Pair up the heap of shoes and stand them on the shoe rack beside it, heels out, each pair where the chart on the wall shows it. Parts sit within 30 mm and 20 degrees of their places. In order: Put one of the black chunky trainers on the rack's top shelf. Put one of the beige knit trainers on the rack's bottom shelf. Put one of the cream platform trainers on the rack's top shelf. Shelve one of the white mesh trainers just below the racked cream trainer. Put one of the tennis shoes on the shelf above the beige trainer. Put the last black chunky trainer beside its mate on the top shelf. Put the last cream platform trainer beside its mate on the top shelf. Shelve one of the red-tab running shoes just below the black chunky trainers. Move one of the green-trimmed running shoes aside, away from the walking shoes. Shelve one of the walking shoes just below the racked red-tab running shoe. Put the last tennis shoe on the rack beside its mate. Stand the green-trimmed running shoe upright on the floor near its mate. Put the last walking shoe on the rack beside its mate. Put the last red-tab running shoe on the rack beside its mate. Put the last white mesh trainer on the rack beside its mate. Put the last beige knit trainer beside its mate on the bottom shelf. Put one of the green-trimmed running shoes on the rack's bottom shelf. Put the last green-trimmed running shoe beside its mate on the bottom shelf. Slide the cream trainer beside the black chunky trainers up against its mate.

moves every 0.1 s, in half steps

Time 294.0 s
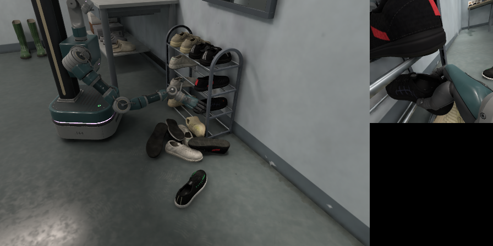C535 R531706599570560539558484420067t527506625i522590628m502587626r483584624l467577611e409687565

hold
Rt488512501i500504500m500508500r499508500l503503500
Rt486494501i500502500m499518499r499517498l505507499
Rt488501502i500503500m500519499r499519497l508508499
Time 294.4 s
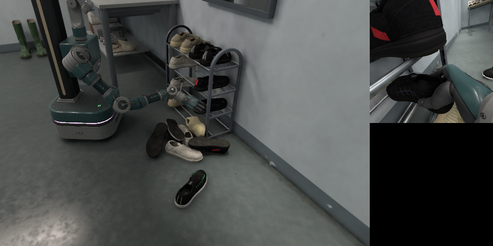C535 R532705599570560539558484420073t522506627i522593628m502595626r482593624l467583610e409687565

Rt492499500i500505499r499515497l509505499
R497502500t498492497i500509498m500498500r500500501l504505499
Rt501485495i500505499m500492501r500493502l496508498
Ri500499500m500492501r500492502l492507498
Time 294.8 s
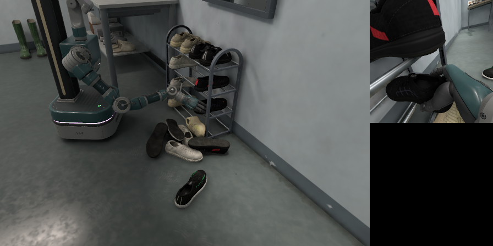C535 R531706599570560539558484420089t515497625i522600626m502601625r482601623l474590609e408687565

Rt498496500r501496500l495506498
Rt495503502i499500500m501498500r504499499l500505498
Rt494503501i499502499r504500498l503503499
Rt496501500m501500499r504501499
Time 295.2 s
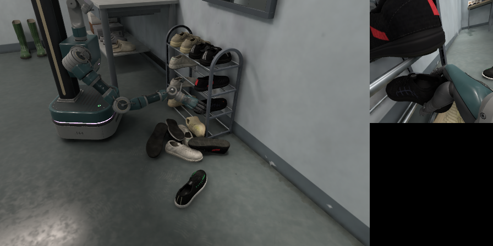C535 R531706599570560539558484420090t512493624i522598627m503597626r484597623l470597606e408687565

Rr502501499
R496498498t499499500m501500500l501501500
R477488488m501500500
R453478474t499500500i500501500
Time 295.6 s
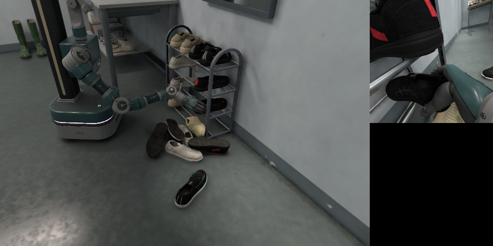C535 R529705598570560539558484420090t510493624i521599626m504597625r487598622l472597606e407688563

R436468462t499500500
R429468457500502503500e454518437
R426476449503508507500e455514441
R422488442509516514500e455514451
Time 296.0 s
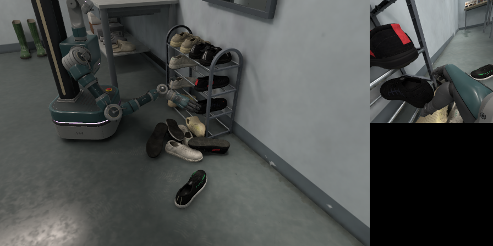C535 R515699589570561537556486418091t509493624i521600626m504597625r487598622l472597606e397693551

R423502436511522520500e457514463
R427512433510526522500e459512471
R430520433512528524500e463512476
R433526433512528524500e464510478
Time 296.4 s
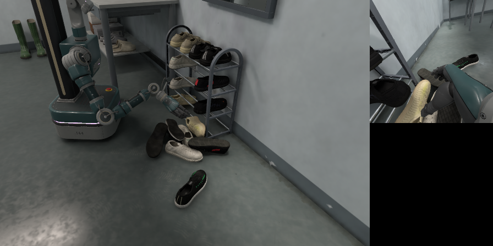C535 R499701575566568531542500409091t509493624i521600626m504597625r487598622l472597606e388695544

R436530436512528524500
R437530438512528524500
R435532442512528524500
R436530446512528524500
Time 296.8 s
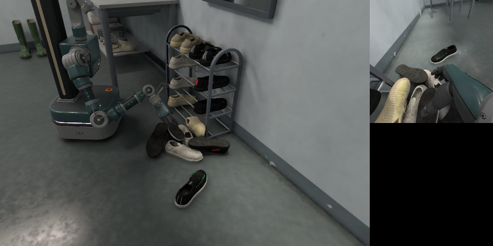C535 R485708562560576525522514403091t509493624i521600626m504597625r487598622l472597606e381698541

R437528451512528524500e474506490
R440524458510526522500e478504489
R461514475507516515500
hold
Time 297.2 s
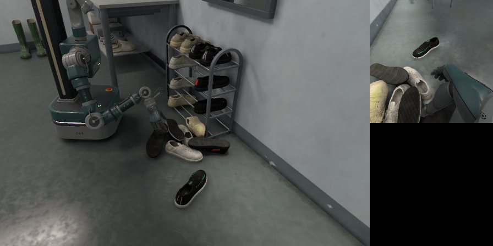C535 R474713554553582521504523403091t509493624i521600626m504597625r487598622l472597606e376699539

R499500498
hold
hold
hold
B501498505
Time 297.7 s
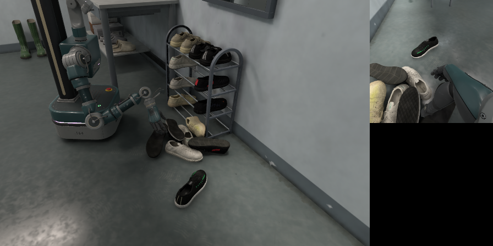C535 R473713554552583521503523403091t509493624i521600626m504597625r487598622l472597606e376699539

B502494518
B504489537
B505484553
B506482562
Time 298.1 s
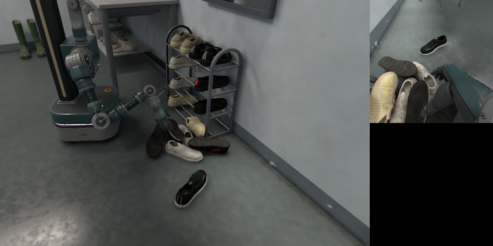C535 R482713565549583527514523404091t509493624i521600626m504597625r487598622l472597606e385699539

B506482562
B506484554
B504488540
B502494521
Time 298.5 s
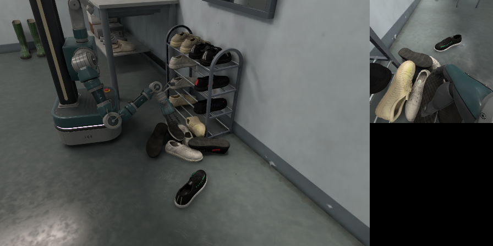C535 R490713580544583534528523407091t509493624i521600626m504597625r487598622l472597606e399699541

hold
hold
hold
hold
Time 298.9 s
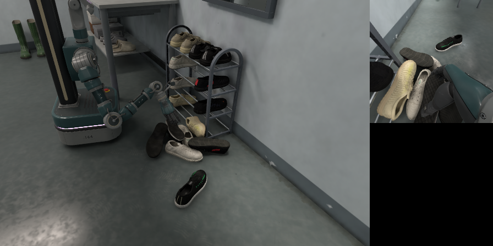C535 R490713581544583534528523407091t509493624i521600626m504597625r487598622l472597606e400699542

R517472476
R535450451501496504500
R544450436504480517500
R537470431505470535500
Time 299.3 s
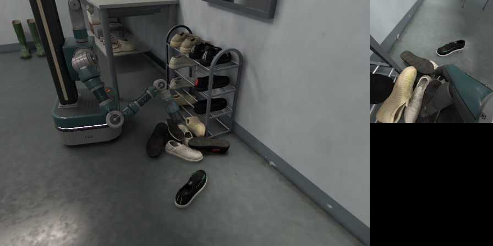C535 R496705571534586539534528410091t509493624i521600626m504597625r487598622l472597606e405694538

R517490417502484547500e548448464
R497506407496506552500e544452475
R485516409492530545500
R486518422491548536500e528468487
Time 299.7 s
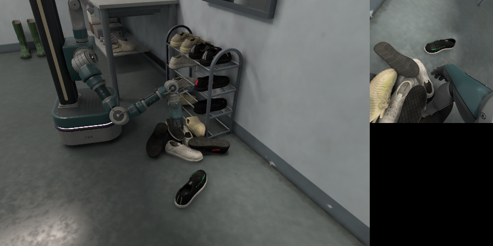C535 R495707552507593537514536408091t509493624i521600626m504597625r487598622l472597606e414685533

R490524436492558525500e526454469
R494528445493560516500e523450461
R498548453496560511500e513474484
R502566465498554507500
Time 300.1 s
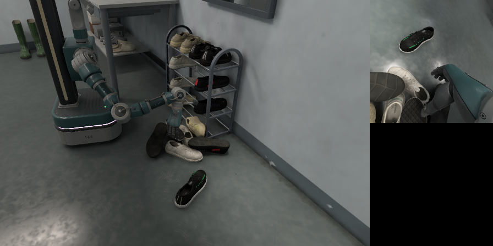C535 R494716541510595530469532410091t509493624i521600626m504597625r487598622l472597606e418677527

R506578482498534501500
R508576494497514500500
R504548499
hold
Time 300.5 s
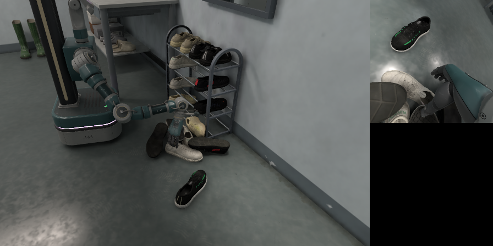C535 R496729539513595528459531414091t509493624i521600626m504597625r487598622l472597606e418680532

R500500500
hold
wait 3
R500498503
hold
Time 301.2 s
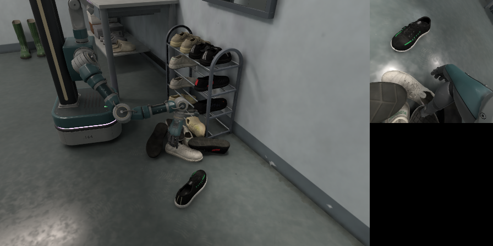C535 R496729539513595528460531414091t509493624i521600626m504597625r487598622l472597606e418680532

hold
hold
R499526506502502499500t506498500i500503499m500506500r500506500l500506497
R499552511503504497500
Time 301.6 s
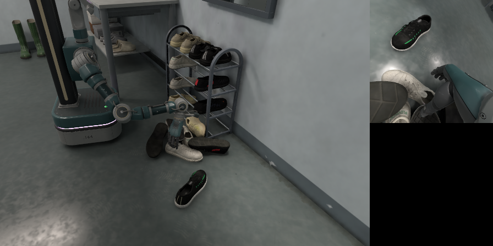C535 R496732540514595529459532414094t512492624i521602625m504600625r487602622l472600605e418681533

R499558514503504497500
R502544512t502499500
R503534510502502499500
R503528507
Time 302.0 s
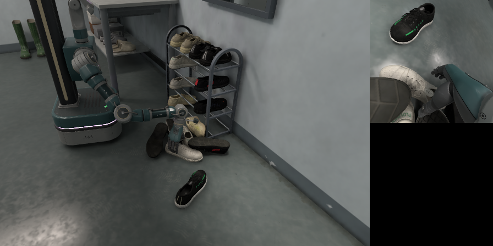C535 R496742542515594530458534416096t515490624i521603625m504603625r487604622l472603603e418684536

R502524506
R501522507
R502520509
R503520507
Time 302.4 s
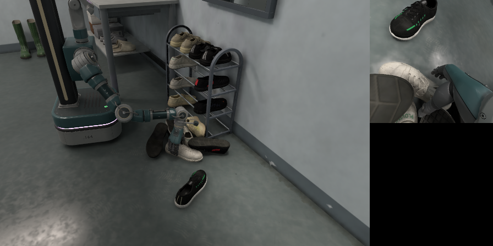C535 R497747544515594530458534416096t515490624i521603625m504603625r487604622l472603603e418685539

R503522507
R502520506
R501512504
hold
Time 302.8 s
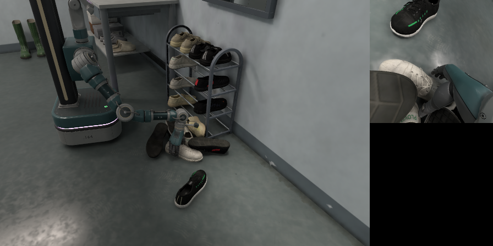C535 R497751545515594530458534416096t515490624i521603625m504603625r487604622l472603603e419685541

hold
Ri500493501m500485500r500489501l500488506
Ri500481503m500482500r500481502l496487506
Rt502508501i500481503m499484501r499481501l496485506
